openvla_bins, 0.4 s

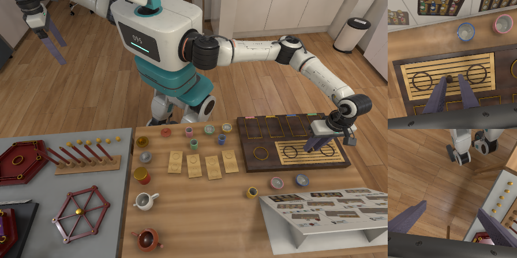R -569 -334 823, 3 55 83, 35 77 -53, 128. L 478 76 773, 3 55 83, -100 6 0, 30. Base. Camera 783, -3 -55 -83

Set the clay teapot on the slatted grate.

128 128 128 128 128 128 255 68 144 100 126 113 104 171 128 128 128
